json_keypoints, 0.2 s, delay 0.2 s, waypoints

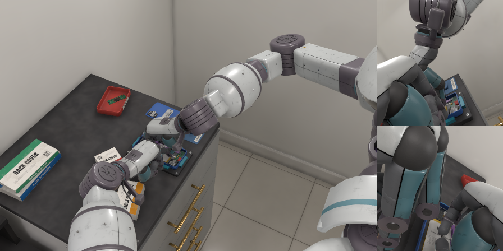R 676 -41 924, 6 0 -100, 99 -11 6, 0, tips 24 44 133, 27 71 135, 9 55 79. L 631 44 965, -8 -44 -89, -4 90 -44, 0, tips 30 -55 100, 26 -60 154, 8 -54 93. Base. Camera 218 628 1911, 32 -60 -73, -88 -47 0
{"right": {"points": [668.6, -39.9, 1043.8, 665.7, -39.4, 923.4, 685.5, -41.6, 924.6], "thumb": [24.2, 44.1, 133.0], "index": [27.3, 71.1, 135.0], "middle": [8.5, 55.5, 78.9]}, "left": {"points": [640.6, 97.1, 1072.2, 630.3, 53.2, 960.6, 631.2, 35.2, 969.4], "thumb": [30.2, -54.8, 99.7], "index": [25.8, -59.6, 153.6], "middle": [8.0, -54.0, 93.3]}, "base": [0.0, 0.0, 0.000]}

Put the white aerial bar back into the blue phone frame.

{"right": {"points": [669.8, -39.4, 1038.1, 666.7, -38.9, 917.7, 686.6, -41.1, 918.9], "thumb": [24.8, 48.2, 130.8], "index": [28.0, 67.1, 132.9], "middle": [8.6, 54.7, 79.5]}, "left": {"points": [640.1, 96.7, 1072.9, 630.1, 53.4, 961.0, 630.9, 35.4, 969.6], "thumb": [30.2, -55.1, 99.8], "index": [25.6, -59.6, 153.9], "middle": [8.9, -53.7, 93.4]}, "base": [0.1, -0.2, -0.001]}
